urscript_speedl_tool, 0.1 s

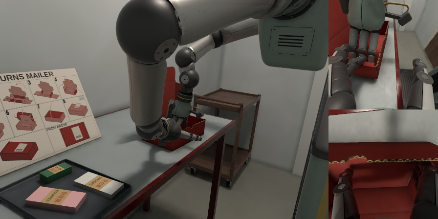R 71 374 956, -14 99 5, -54 -4 -84, 126, tips 0 -76 145, 23 74 147, 0 76 145, -23 74 146. L 74 327 852, 43 37 82, 87 6 -49, 102, tips 0 75 145, 23 -74 147, 0 -44 147, -23 -84 142. Base. Camera 407, 2 28 96, 100 -6 0

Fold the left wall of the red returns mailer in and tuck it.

speedl(in_tool([0.002, -0.001, 0.009, 0.00, 0.00, 0.00]), a=5) # right
rq_move(0) # right
set_thumb([0.000, 0.000, 0.000]) # right
set_index([0.000, 0.000, 0.000]) # right
set_middle([0.000, 0.000, 0.010]) # right
set_ring([0.000, 0.000, 0.000]) # right
speedl(in_tool([-0.018, 0.001, 0.007, 0.00, 0.00, 0.00]), a=5) # left
rq_move(51) # left
set_thumb([0.000, 0.000, 0.000]) # left
set_index([0.000, 0.000, 0.000]) # left
set_middle([0.000, 0.000, 0.000]) # left
set_ring([0.000, 0.000, 0.000]) # left
set_base([0.000, 0.000, 0.00])
